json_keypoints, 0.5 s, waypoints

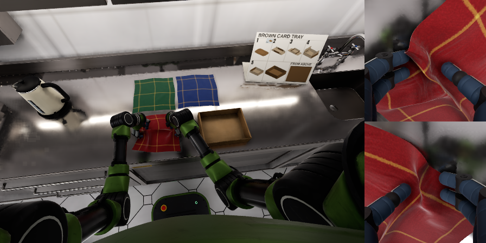R 515 -26 17, 0 0 -100, -83 -56 0, 35, tips 0 -26 146, 12 25 147, -12 26 147. L 533 152 17, 0 0 -100, 72 -69 0, 39, tips 0 29 146, 12 -27 146, -12 -26 146. Base. Camera 97 -9 873, 48 -7 -88, -15 -99 0
{"right": {"points": [515.8, -25.8, 137.1, 538.1, -10.8, 17.0, 492.9, -41.7, 17.2], "thumb": [0.0, -26.4, 145.7], "index": [11.5, 25.1, 146.6], "middle": [-11.5, 25.7, 146.5]}, "left": {"points": [533.6, 151.5, 137.0, 554.6, 131.6, 16.9, 512.2, 172.1, 17.1], "thumb": [0.0, 28.9, 145.7], "index": [11.5, -27.1, 146.3], "middle": [-11.5, -26.4, 146.3]}, "base": [0.0, 0.0, 0.000]}

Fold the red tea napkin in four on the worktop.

{"right": {"points": [515.8, -21.8, 134.4, 531.0, -11.5, 14.3, 499.6, -32.9, 14.5], "thumb": [0.0, -17.5, 145.6], "index": [11.5, 17.0, 146.4], "middle": [-11.5, 17.4, 146.3]}, "left": {"points": [532.6, 147.3, 134.2, 547.2, 133.1, 14.1, 516.4, 162.5, 14.4], "thumb": [0.0, 20.2, 145.6], "index": [11.5, -18.6, 146.4], "middle": [-11.5, -18.2, 146.4]}, "base": [0.0, 0.1, 0.000]}
